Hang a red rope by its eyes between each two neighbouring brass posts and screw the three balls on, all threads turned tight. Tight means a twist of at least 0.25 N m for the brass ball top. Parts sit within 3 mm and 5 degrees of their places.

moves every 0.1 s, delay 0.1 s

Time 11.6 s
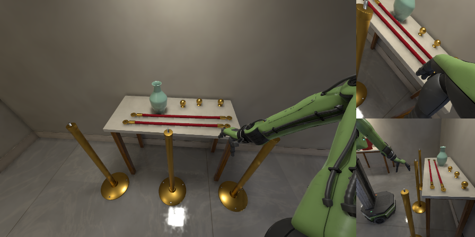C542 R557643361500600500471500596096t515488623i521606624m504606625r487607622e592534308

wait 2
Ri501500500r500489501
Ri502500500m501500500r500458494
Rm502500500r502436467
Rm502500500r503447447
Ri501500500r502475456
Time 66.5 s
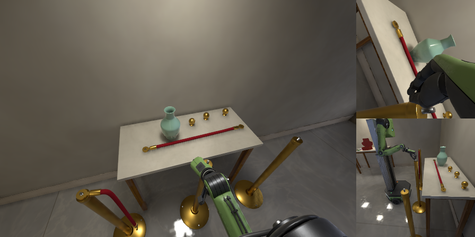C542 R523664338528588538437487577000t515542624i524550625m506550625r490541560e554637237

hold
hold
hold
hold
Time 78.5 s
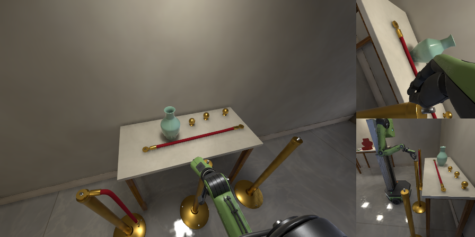C542 R523664338528588538437487577000t515542624i524550625m506550625r490541560e554637237

hold
hold
hold
hold
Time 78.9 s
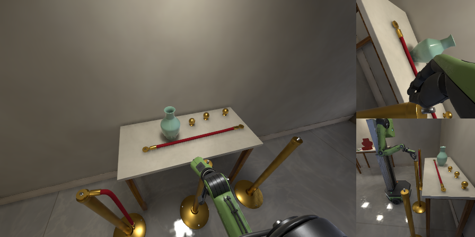C542 R523664338528588538437487577000t515542624i524550625m506550625r490541560e554637237

hold
hold
hold
hold
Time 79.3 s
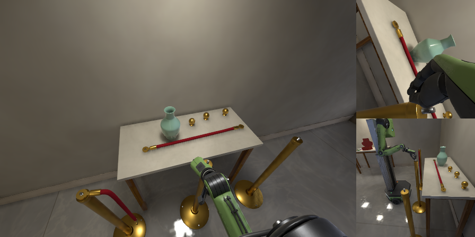C542 R523664338528588538437487577000t515542624i524550625m506550625r490541560e554637237

hold
hold
hold
hold
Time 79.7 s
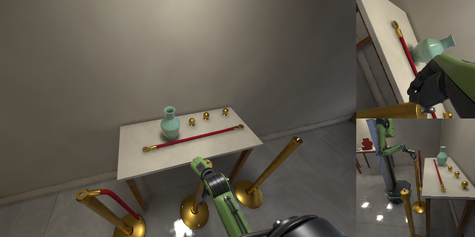C542 R523664338528588538437487577000t515542624i524550625m506550625r490541560e554637237

hold
hold
hold
hold
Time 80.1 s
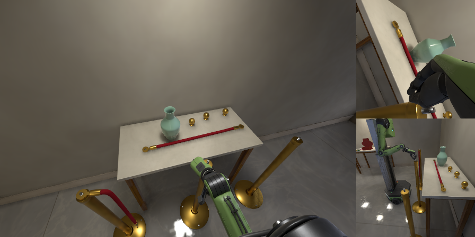C542 R523664338528588538437487577000t515542624i524550625m506550625r490541560e554637237

hold
hold
hold
hold
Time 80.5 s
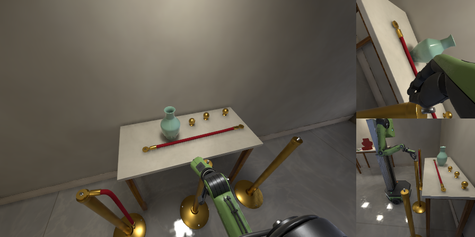C542 R523664338528588538437487577000t515542624i524550625m506550625r490541560e554637237

hold
hold
hold
hold
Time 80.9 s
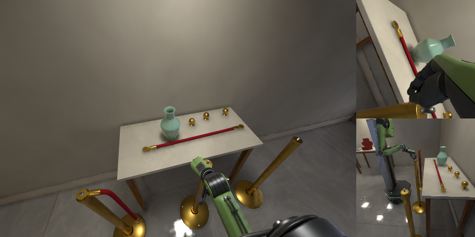C542 R523664338528588538437487577000t515542624i524550625m506550625r490541560e554637237

hold
hold
hold
hold
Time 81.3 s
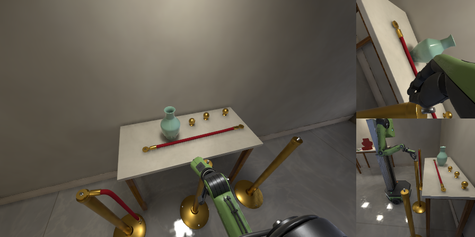C542 R523664338528588538437487577000t515542624i524550625m506550625r490541560e554637237

hold
hold
hold
hold
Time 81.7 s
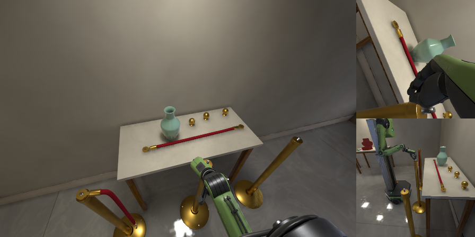C542 R523664338528588538437487577000t515542624i524550625m506550625r490541560e554637237

hold
hold
hold
hold
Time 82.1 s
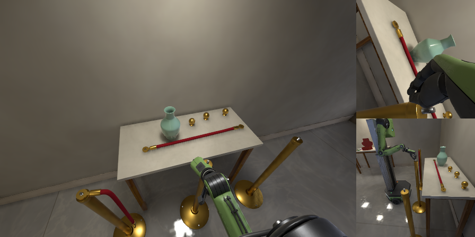C542 R523664338528588538437487577000t515542624i524550625m506550625r490541560e554637237

hold
hold
hold
hold
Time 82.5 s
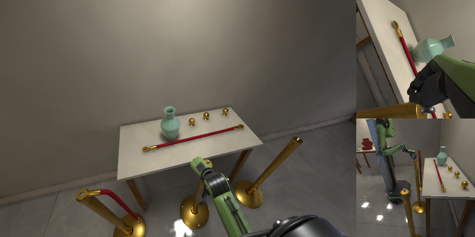C542 R523664338528588538437487577000t515542624i524550625m506550625r490541560e554637237

hold
hold
hold
hold
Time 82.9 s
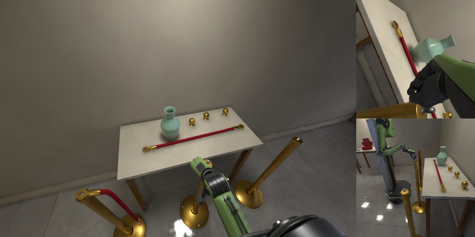C542 R523664338528588538437487577000t515542624i524550625m506550625r490541560e554637237

hold
hold
hold
hold
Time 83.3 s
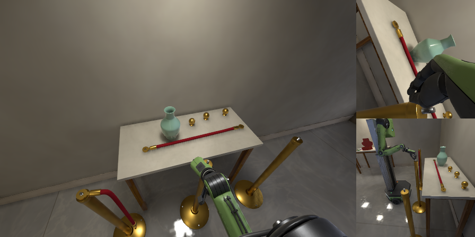C542 R523664338528588538437487577000t515542624i524550625m506550625r490541560e554637237

hold
hold
hold
hold
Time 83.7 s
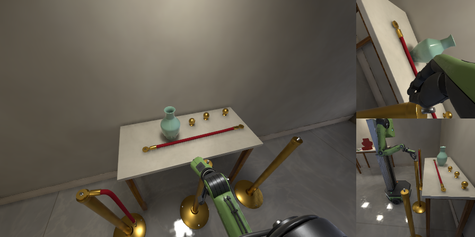C542 R523664338528588538437487577000t515542624i524550625m506550625r490541560e554637237

hold
hold
hold
hold
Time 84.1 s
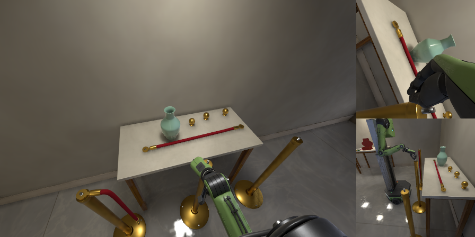C542 R523664338528588538437487577000t515542624i524550625m506550625r490541560e554637237

hold
hold
hold
hold
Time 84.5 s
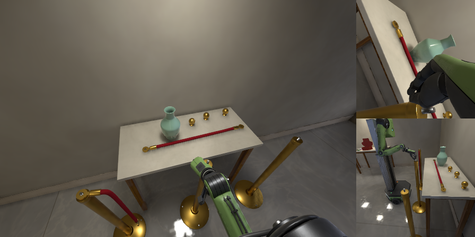C542 R523664338528588538437487577000t515542624i524550625m506550625r490541560e554637237

hold
hold
hold
hold
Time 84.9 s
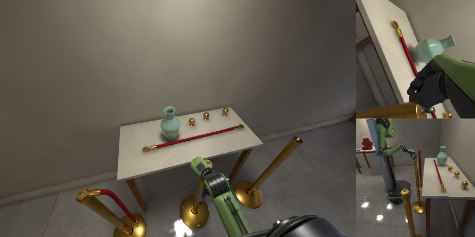C542 R523664338528588538437487577000t515542624i524550625m506550625r490541560e554637237

hold
hold
hold
hold
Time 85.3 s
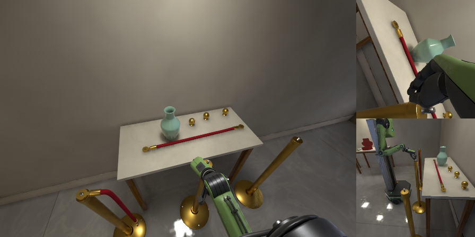C542 R523664338528588538437487577000t515542624i524550625m506550625r490541560e554637237

hold
hold
R500482500500501500500
R500465500501503502500t500495500i501506501m501507500r500500502
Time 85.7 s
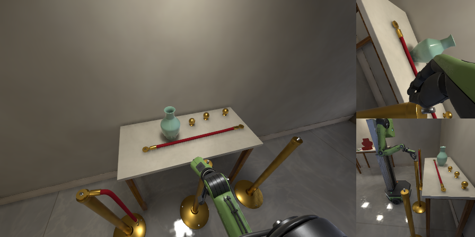C542 R523664338528588538437487577000t515542624i524550625m506550625r490541560e554637237

R500457502504507509500t500482501i502518502m501519501r500499504
R501462503507511517500t500474501i502527501m500523501r500499505
R503471503508513524500t500478500i499518499m500522500
R503481503507511526500i498513498r500500502
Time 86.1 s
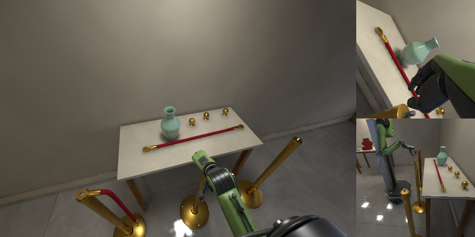C542 R523649339520589540447475581023t515528625i526566627m507566626r490540564e559637240

R503486504506509527500
R503487505505506528500
R503488506504503528500
R503487506502501528500
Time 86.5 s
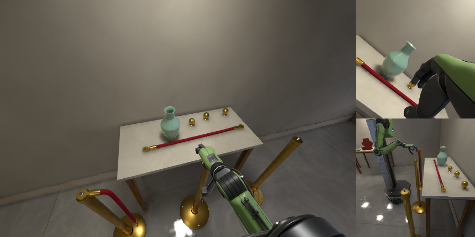C542 R523641341488587548475451583048t515516624i524578625m506579625r490540566e580627240

R503487506499499527500
R502488506497498527500
R501489506495497528500
R502490506493496528500
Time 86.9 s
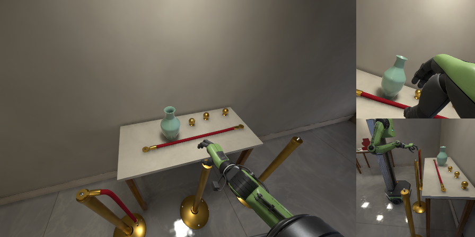C542 R523636343459578546491446584048t515515624i524579625m506579625r490540566e593617244

R502491506491496528500
R502492506490497529500
R501493505490498529500
R501494504490499528500
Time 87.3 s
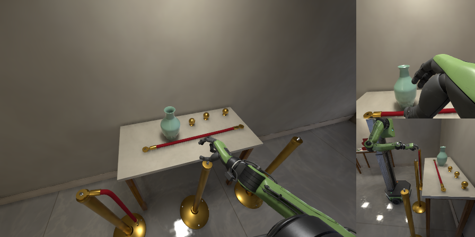C542 R522632345428560535507456590048t515515624i524579625m506579625r490540566e602607250

R501495504489500528500
R501495504489501528500
R500495504489502527500
R500496503489502527500
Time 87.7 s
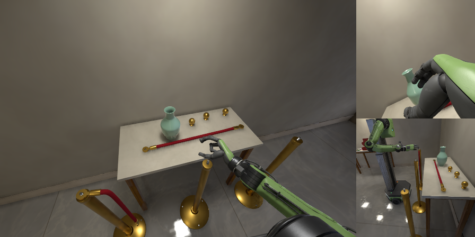C542 R522628346409531527520476595048t515515624i524579625m506579625r490540566e601609250

R499496503491501524500
R499497502492501519500
R499498501495501511500
hold
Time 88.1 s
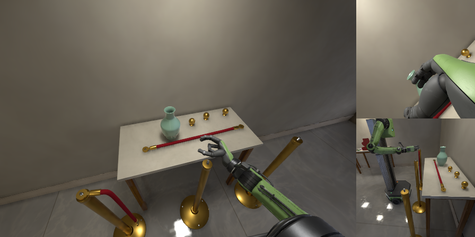C542 R522625347404503527527497596048t515515624i524579625m506579625r490540566e596615248

hold
hold
B500500502
B500500509
R500500500 B500500520
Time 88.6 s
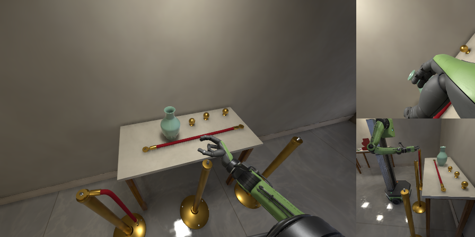C542 R522625347404500527527500596048t515515624i524579625m506579625r490540566e595615247

B500500532
B500500543
B500500552
R499499500 B500500560
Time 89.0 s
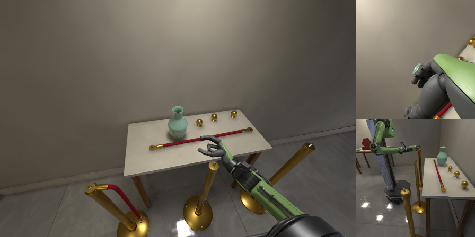C542 R522625347404500527527500596048t515515624i524579625m506579625r490540566e595615247

B500500566
B500500573
B500500578
B500500581
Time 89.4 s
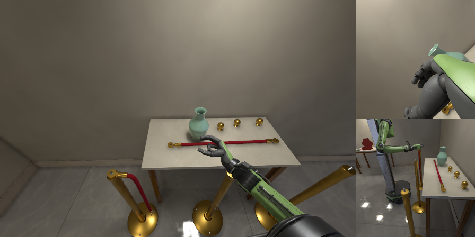C542 R522625347404500527527500596048t515515624i524579625m506579625r490540566e594615250

B500500584
B500500585
B500500583
B500500580
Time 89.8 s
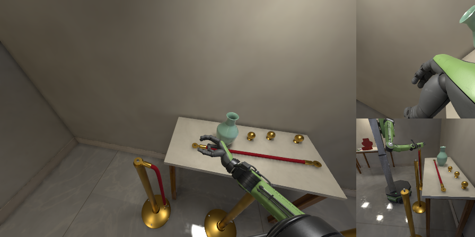C542 R522625347404500527527500596048t515515624i524579625m506579625r490540566e594615250

B500500576
B500500572
B500500565
B500500557
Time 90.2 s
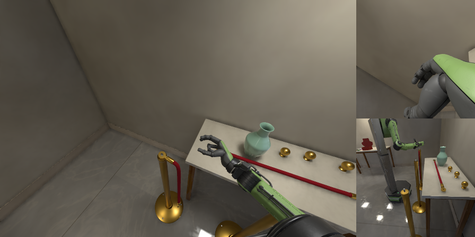C542 R522625347404500527527500596048t515515624i524579625m506579625r490540566e594615249

B500500548
B500500538
B500500528
B500500518
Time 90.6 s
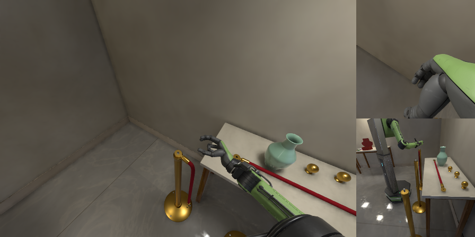C542 R522625347404500527527500596048t515515624i524579625m506579625r490540566e595615248

R501501500
hold
hold
hold
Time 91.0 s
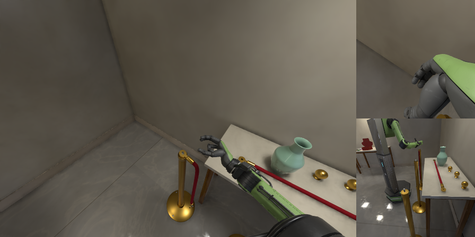C542 R522625347404500527527500596048t515515624i524579625m506579625r490540566e595615247

hold
hold
R500502500
R500507500e500508500
R500515500e501515500
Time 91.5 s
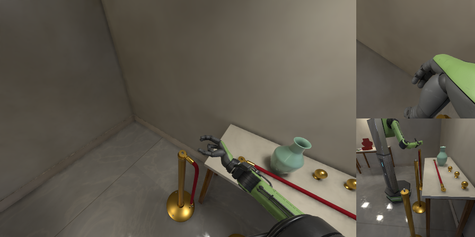C542 R522625347404500527527500596048t515515624i524579625m506579625r490540566e595616247

R499522500e499522499
R499527500e497526498
R499528500e497527498
R499527501e498525499
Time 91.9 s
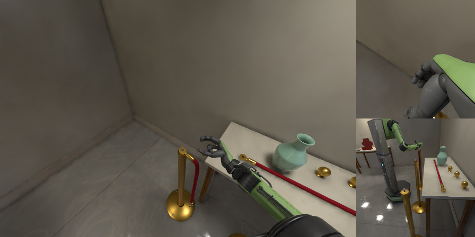C542 R522626347404500528528500596048t515515624i524579625m506579625r490540566e594617246

R499525501e499524500
R499524501e500523500
R499524501e500523500
R499523501e500523500
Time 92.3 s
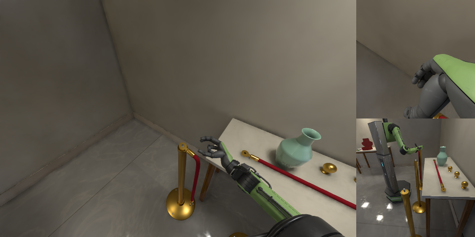C542 R522627347404500528528500596048t515515624i524579625m506579625r490540566e594616246

R499523501e500523500
R499520501e502521502
R499514500e503516503
R499506500e502507502
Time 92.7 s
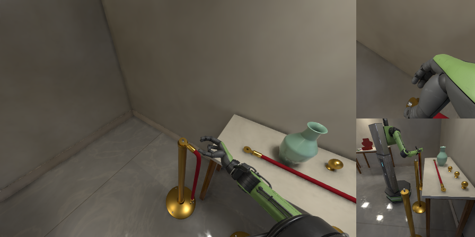C542 R522626347404500528528500596048t515515624i524579625m506579625r490540566e594616247

hold
hold
hold
hold
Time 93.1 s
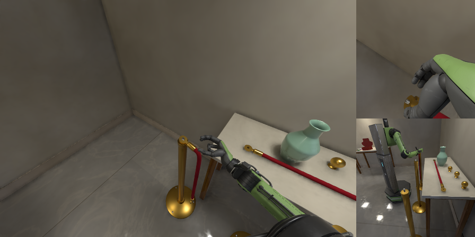C542 R522625347404500527527500596048t515515624i524579625m506579625r490540566e595615247

R504518496500502502500
R508536491500504505500
R511551487501506507500
R512558486501508506500
